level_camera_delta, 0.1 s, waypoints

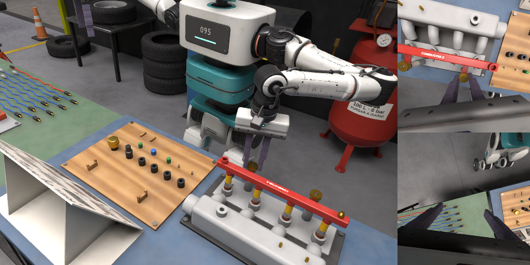R -442 343 1142, 0 100 0, 54 0 -84, 128. L 173 534 578, 0 100 0, -97 0 26, 28. Base. Camera 651, 2 60 80, 100 -4 0

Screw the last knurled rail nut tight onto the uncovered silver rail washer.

R500500501501499500500 L500500501500509500472 B500500500
